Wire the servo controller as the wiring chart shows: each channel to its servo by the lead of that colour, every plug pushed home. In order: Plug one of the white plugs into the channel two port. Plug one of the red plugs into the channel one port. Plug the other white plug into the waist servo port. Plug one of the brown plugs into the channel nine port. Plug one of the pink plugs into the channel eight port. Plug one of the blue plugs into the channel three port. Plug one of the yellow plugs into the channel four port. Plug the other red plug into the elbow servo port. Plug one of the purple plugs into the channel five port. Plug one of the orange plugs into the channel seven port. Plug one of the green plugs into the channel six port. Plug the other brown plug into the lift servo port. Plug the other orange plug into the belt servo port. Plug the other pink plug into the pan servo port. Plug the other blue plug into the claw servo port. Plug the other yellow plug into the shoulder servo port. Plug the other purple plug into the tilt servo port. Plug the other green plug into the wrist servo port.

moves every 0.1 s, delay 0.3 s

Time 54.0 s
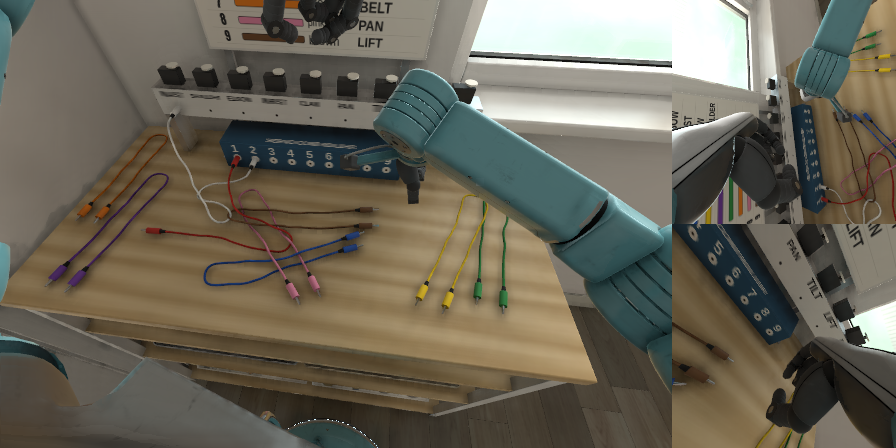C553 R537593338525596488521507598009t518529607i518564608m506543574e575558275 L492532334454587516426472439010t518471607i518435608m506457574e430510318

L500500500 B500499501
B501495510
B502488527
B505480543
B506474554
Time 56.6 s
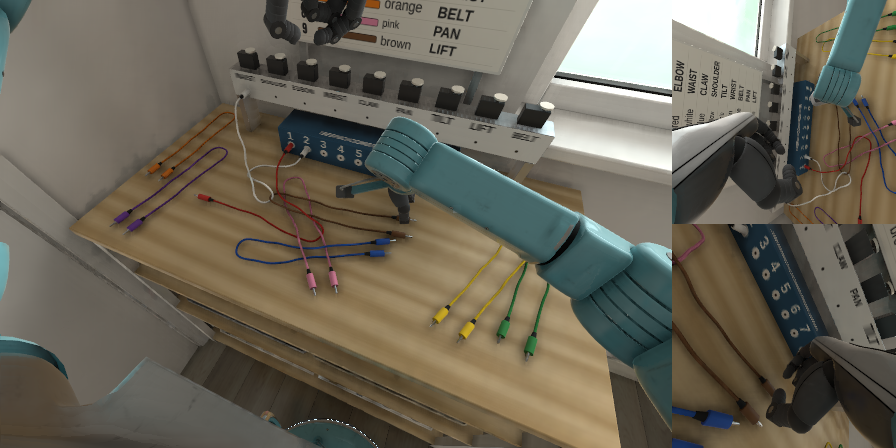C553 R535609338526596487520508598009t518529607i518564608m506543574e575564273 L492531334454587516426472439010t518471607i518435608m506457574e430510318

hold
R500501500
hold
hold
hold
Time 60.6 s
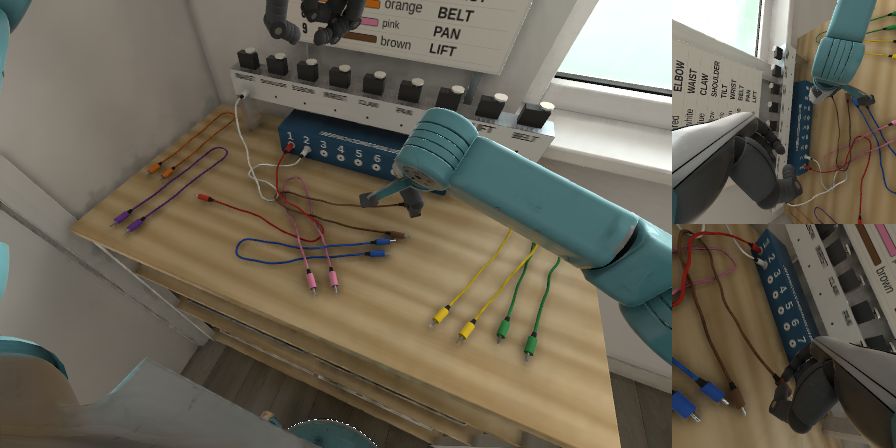C553 R536599335525597499482506598001t517534606i519557608m506544563e588560270 L492532334454587516426472439010t518471607i518435608m506457574e430510318

R510499502500467504500t501511494i502489493m500501500
R512503506499467504500t501512493i502488492
R513505510499468504500
R513506512499470504500t501512494
R513510515499476503500
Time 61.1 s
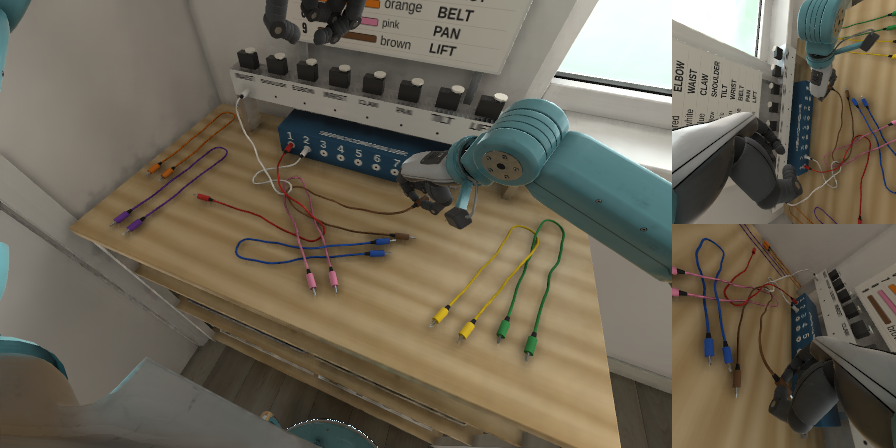C553 R540597335517598511432503573001t518534606i518556608m506545563e599559263 L492531334454587516426472439010t518471607i518435608m506457574e430510318

R512513518499484502500
R511516521500491501500
R510517521
R507514517
R505509511
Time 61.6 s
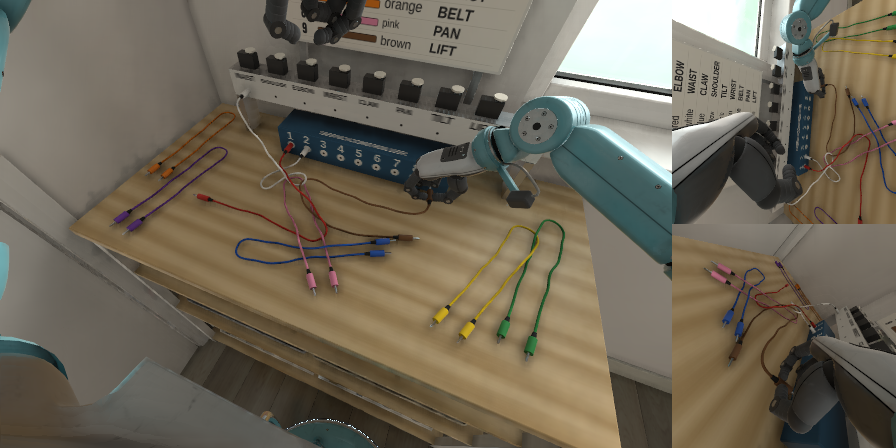C553 R546602344505599514407500538000t518535606i523555608m506545563e595560266 L492531334454587516426472439010t518471607i518435608m506457574e430510318

R503505506t502509496i498490494
Rt501505498i497493496m500500499
Rt502504498i498495496
hold
Ri501495497
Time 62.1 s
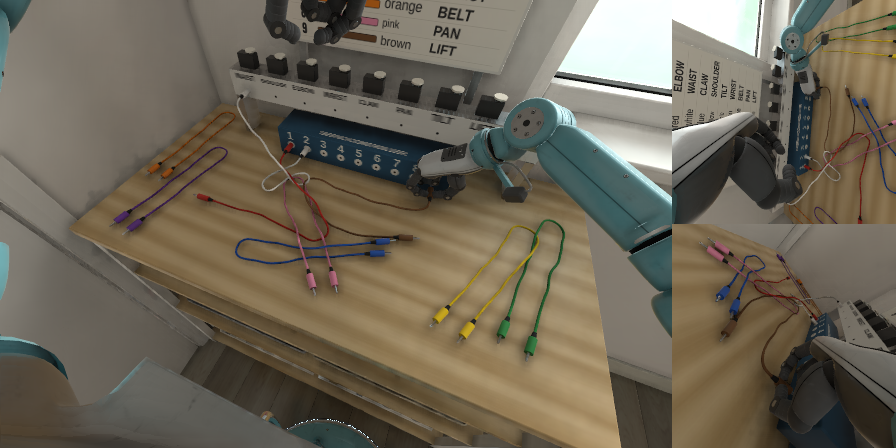C553 R549607349505599514407499537001t518535606i520556608m506545563e590560269 L492531334454587516426472439010t518471607i518435608m506457574e430510318

Rt500505498
hold
hold
hold
hold
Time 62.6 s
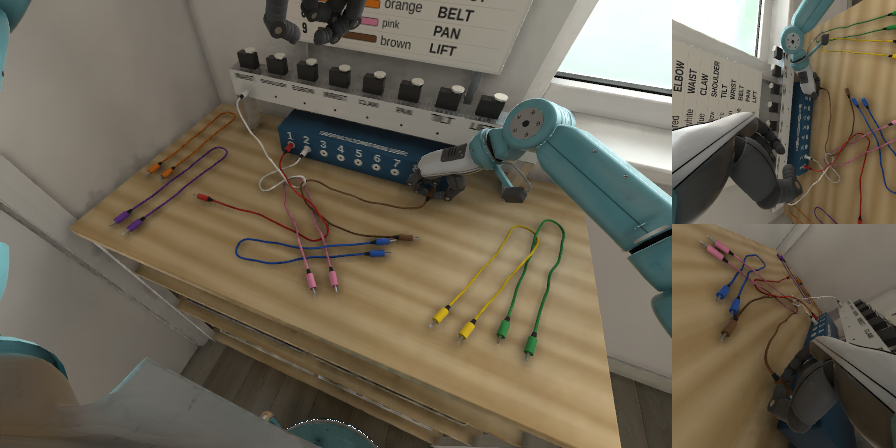C553 R549607349505599515407500537001t520534606i519556607m506545562e590560269 L492531334454587516426472439010t518471607i518435608m506457574e430510318

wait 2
R500500501499496500500
R500500502497493501500
R499500502497491501500
R500500502497492501500
R500500501498495500500
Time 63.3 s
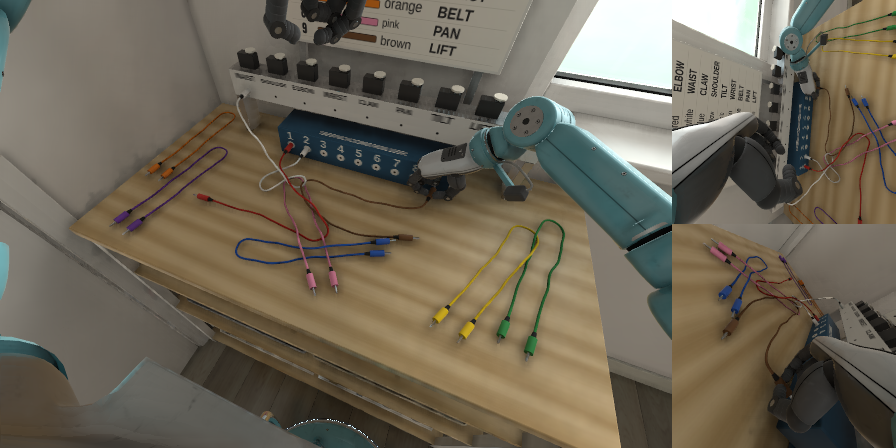C553 R549607350504599513405500532001t519534606i519556607m506545562e587559270 L492531334454587516426472439010t518471607i518435608m506457574e430510318

hold
R500500500
Rt499505497
hold
hold
R501500501
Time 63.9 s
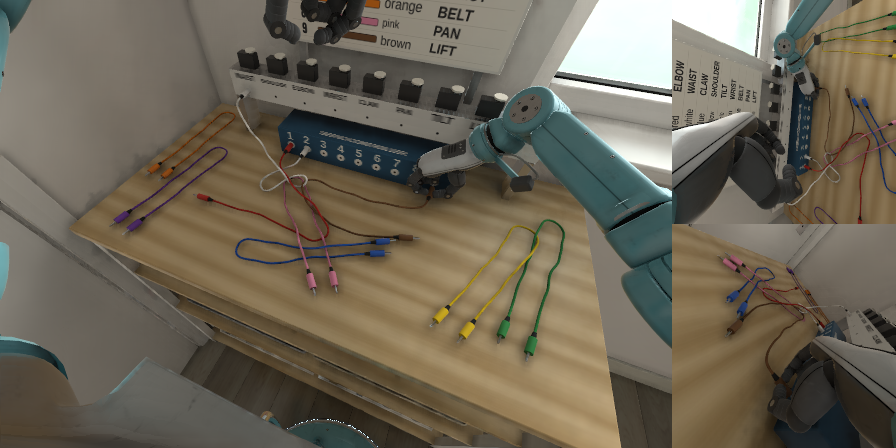C553 R549607350503599510403500525001t519534606i519556607m506545562e582557273 L492531334454587516426472439010t518471607i518435608m506457574e430510318

R502500501
R502500502
R502500503501500500500
R501500504503500499500
R501501504505501499500
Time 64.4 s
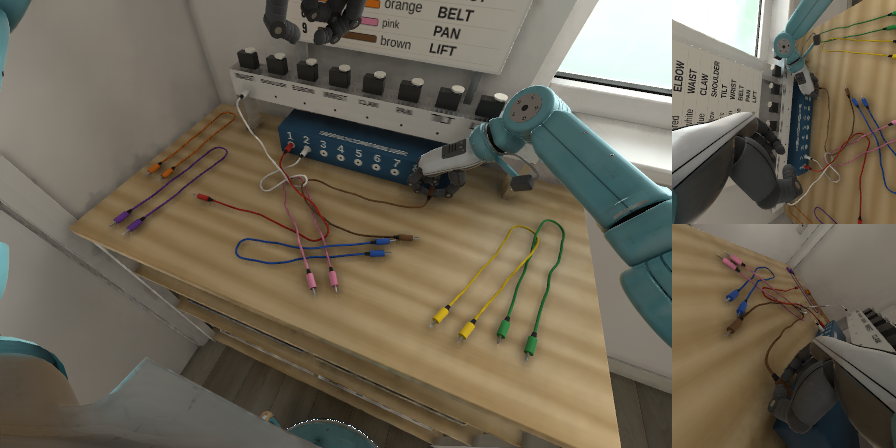C553 R549607350503599510403500525001t519534606i519556607m506545562e582557273 L492531334454587516426472439010t518471607i518435608m506457574e430510318

R501501502505501499500
R501500501503501499500t499506498i501494497
Rt498507497i501493496
Rt499508496i502492495
Rt499510495i502491494
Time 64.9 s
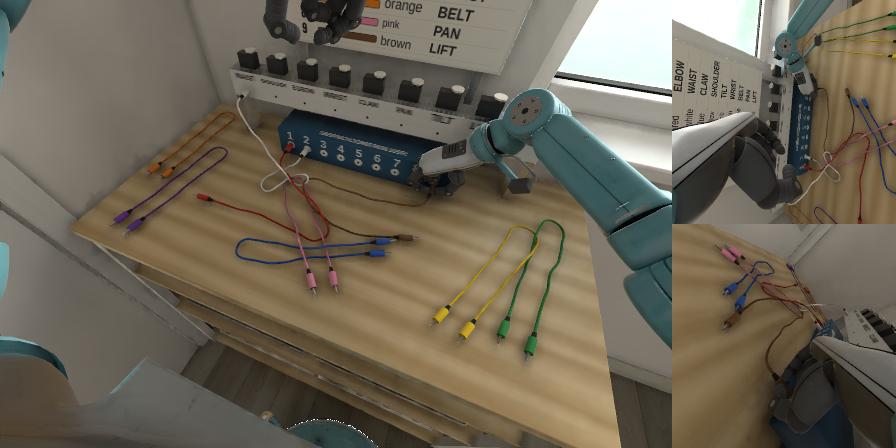C553 R549607352504599516403500526001t519534606i519556607m506545562e584558272 L492531334454587516426472439010t518471607i518435608m506457574e430510318

Rt499511494i502490493
Rt500512494i502489493
R501500501502500500500t500514492i503486491m500500501
R501499501510502497500t501519488i504483488
R501498501517504495500t501520487i504482487e531510481
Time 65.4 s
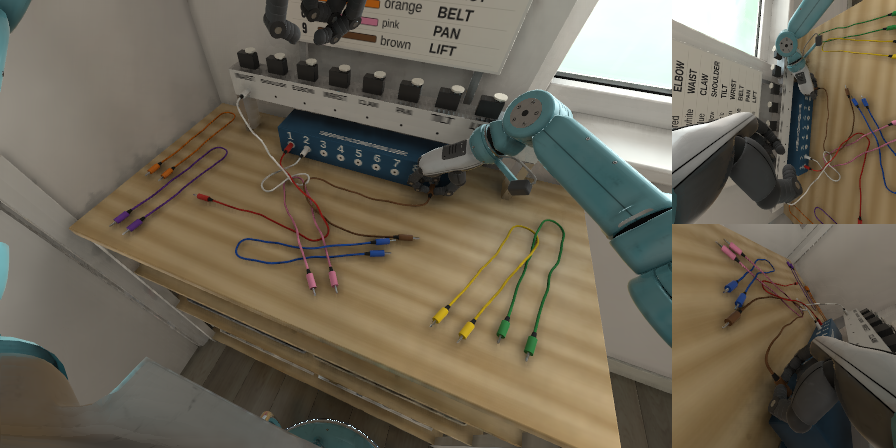C553 R550607352505598517404500526001t518534606i519556607m506545562e584558272 L492531334454587516426472439010t518471607i518435608m506457574e430510318

R501498500515503496500t501521487i504481487
R502497501508502498500
R503497504
R505497506i504480486
R506497507501500500500
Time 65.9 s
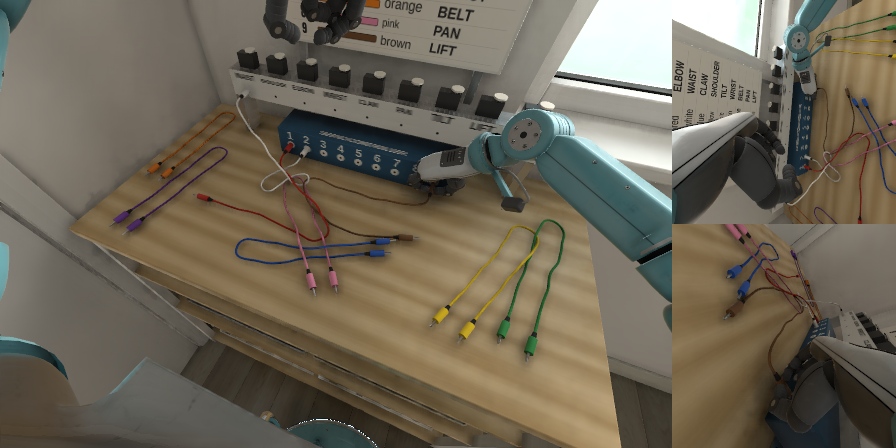C553 R550607353511594533405501530001t519535607i519556608m506545563e593562266 L492531334454587516426472439010t518471607i518435608m506457574e430510318

R507498508
hold
R504499505
hold
hold
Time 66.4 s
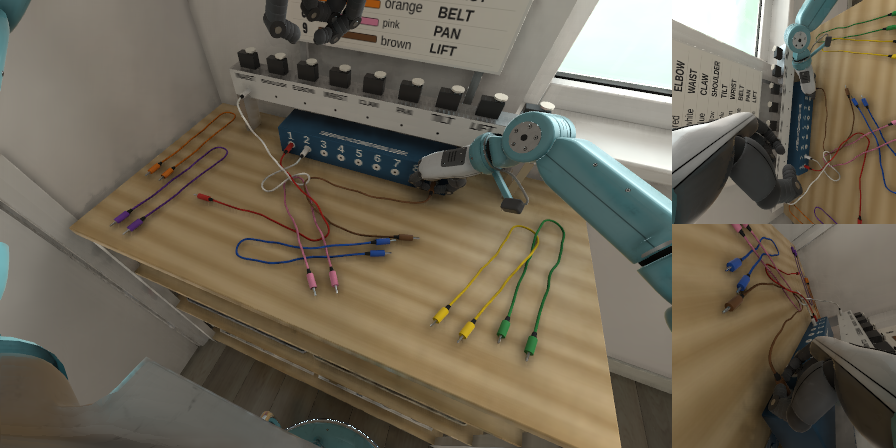C553 R551607355511593535405500530000t519535607i519556608m506545563e593562267 L492531334454587516426472439010t518471607i518435608m506457574e430510318

hold
R502500502t500511494i502489493 L498504499500505500500e490500498
R501500501500500500500t500501500i500499500 L494509496500510499500e479500495
R500500500t500499500i500501500 L488516492500518499500e466502491
R500499500t500498500i500502500 L485521489499525498500e460512491
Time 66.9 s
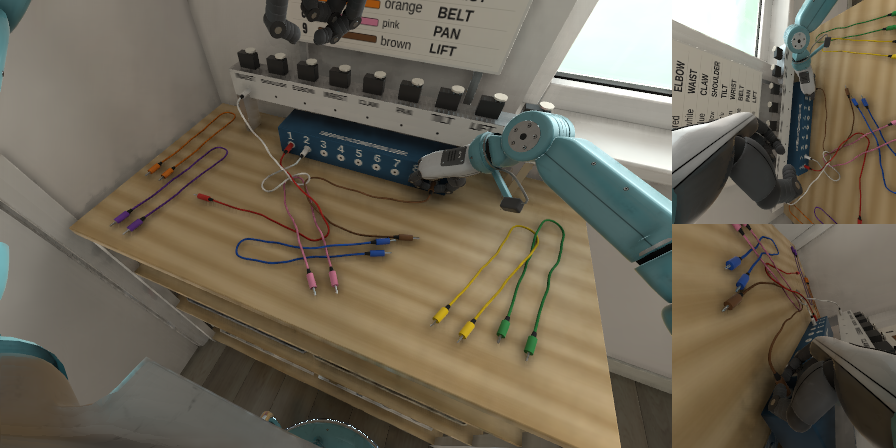C553 R551607355511593535405500530001t519535607i519556608m506545563e593562267 L492532333455587517424472441010t518471607i518435608m506457574e429510318

R500495496t500498500i500502500 L483523487499529498500e458521491
R499487490499501501500t500497500i499503500 L483524487499531498500e461530492
R501479478499503502500t500495500i499507500m500499504 L485523488498532498500
R504475467498506503500t499496500m500500506 L486522489498532498500
R509475457497509504500m500500506 L486520489498532498500
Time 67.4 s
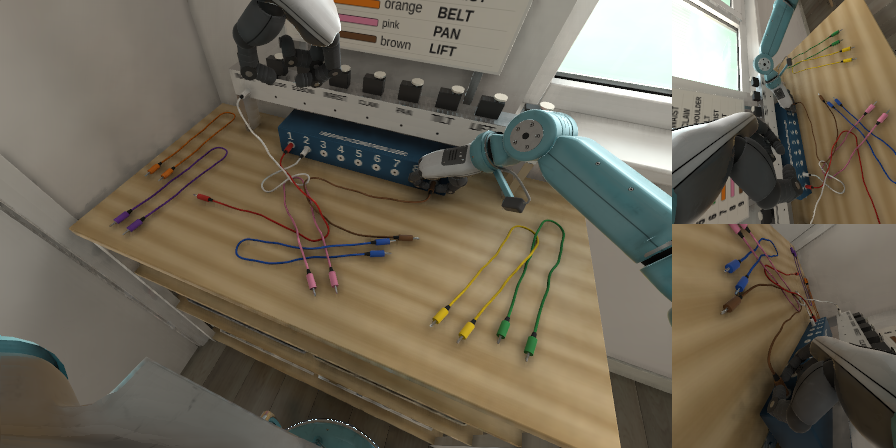C553 R551604353511593535405500531004t519533607i519559608m506545563e595561265 L485543328469589535405475481010t518471607i518435608m506457574e410518313

R513475452496511505500i500501499m500500506 L485521489498532498500
R520475453495513506500m500499505 L485521490497532499500
R525473457495514507500m500499504 L485521491497532499500
R530470460495515508500t499500499 L486521491498532499500
R532468462495515509500e528484459 L486522490498532500500
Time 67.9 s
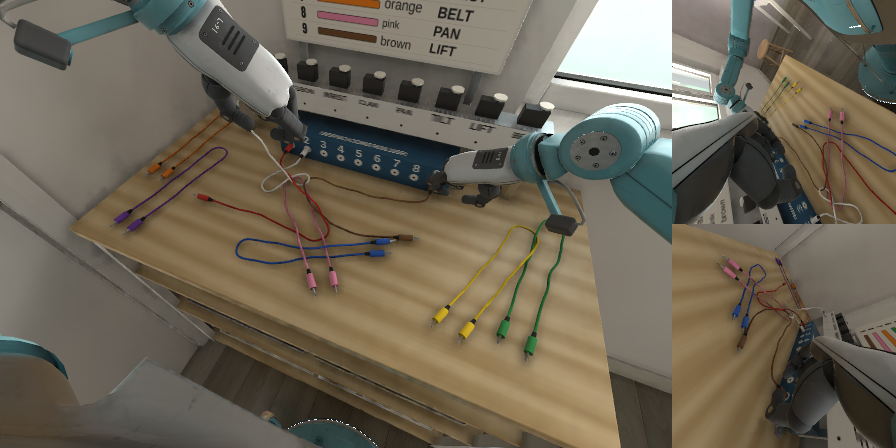C553 R557591331510595529412495547010t518529607i518565608m506544572e613559250 L478554322496591542410478539010t518471607i518435608m506457574e394530305

R533468463496516509500 L485521490497532501500
R533468463497516509500 L485521491497532501500
R533468462497515509500 L485521491498532500500
R534468462497515509500 L485521490498532501500
R534468462498515510500 L485521491498532501500e503503503
